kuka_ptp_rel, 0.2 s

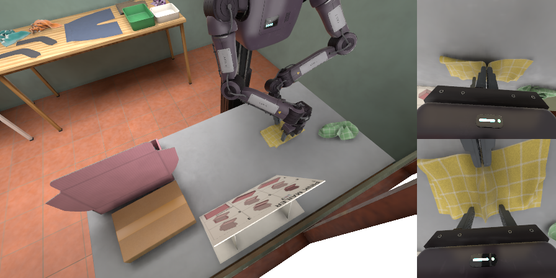R joints 19 2 -44 68 -56 -74 98, 390 21 15, 0 -1 -100, 1 100 -1, 56. L joints 38 27 -115 103 14 -76 99, 292 25 34, 50 1 -86, 0 100 1, 2. Torso joints 871. Base. Camera 734 -606 885, -52 23 -83, 46 88 -4

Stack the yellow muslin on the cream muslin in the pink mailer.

R: PTP_REL {A1 0.30, A2 0.15, A3 -0.69, A4 -0.66, A5 0.89, A6 0.76, A7 -0.41}
L: PTP_REL {A1 -0.05, A2 0.04, A3 0.11, A4 -0.02, A5 -0.07, A6 0.05, A7 -0.03}
L: GRIP(0.3)
